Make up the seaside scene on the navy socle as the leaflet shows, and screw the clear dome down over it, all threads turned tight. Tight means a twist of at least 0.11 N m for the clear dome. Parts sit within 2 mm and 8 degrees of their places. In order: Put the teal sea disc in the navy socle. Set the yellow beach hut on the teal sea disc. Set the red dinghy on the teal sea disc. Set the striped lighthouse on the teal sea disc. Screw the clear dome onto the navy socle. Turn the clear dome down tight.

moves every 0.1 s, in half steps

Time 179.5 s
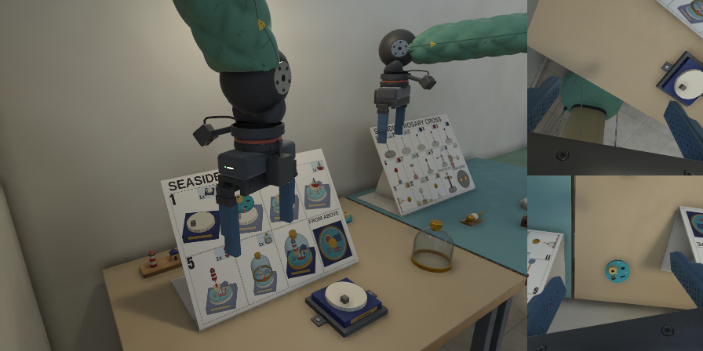C519 R579553467500600500437500422110e698486424 L495561358500600500563500578110e459405290

R501496496500500500460 L501498496
R490496503499500502460
R474498514496502507460
R452502530490502511460
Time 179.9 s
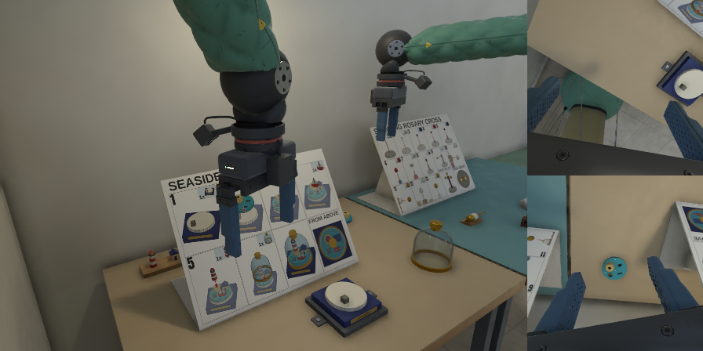C519 R575553469497600497437496423056e696488426 L495561358500600500563500578110e459405290

R431504542487502514500
R417504552483502518500
R412504555483502520500
R417504552485502520500
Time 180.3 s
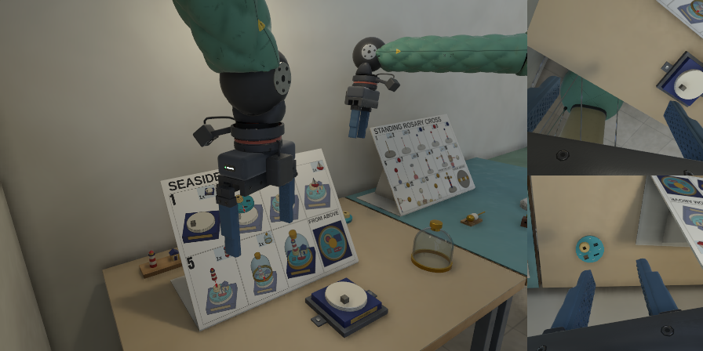C519 R558555481484598485437478425045e683502434 L495561358500600500563500578110e459405290

R428500543488504517500
R445496532491502514500
R462498519493502508500
R480498510496502505500
